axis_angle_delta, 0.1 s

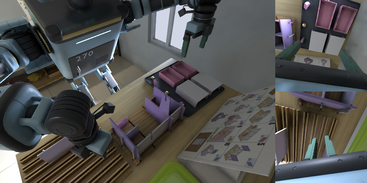R 547 -239 894, 4 2 -100, 90 43 4, 22. L 495 292 1000, 0 -1 -100, 10 99 0, 110. Base. Camera 746 -237 1322, -53 43 -73, 66 75 -4

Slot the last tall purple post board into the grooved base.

right position: 2.5 -5.1 -0.2; rotation: 0.01 -0.04 -1.00 13.3
left position: 0.0 0.0 -0.1; rotation: 0.52 0.84 -0.13 0.1
base: 0.0 0.0 0.0
